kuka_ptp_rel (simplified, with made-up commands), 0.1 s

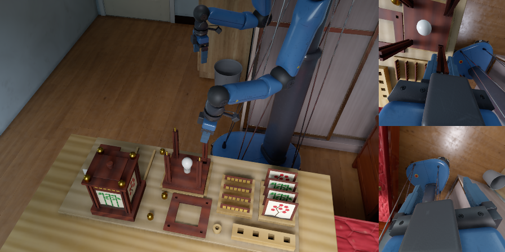R joints 2 -19 128 0 -109 -3, 310 -225 983, 0 0 -100, 0 -100 0, 94. L joints 14 5 102 7 -100 -44, 482 284 968, 14 -10 -98, -53 -85 1, 23. Torso joints 827. Base. Camera 829 1082 1940, -23 -65 -72, -94 33 0

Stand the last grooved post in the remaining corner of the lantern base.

L: PTP_REL {A1 -0.17, A2 -0.46, A3 -0.18, A4 -0.33, A5 1.18, A6 -0.56}
L: GRIP(0.3)
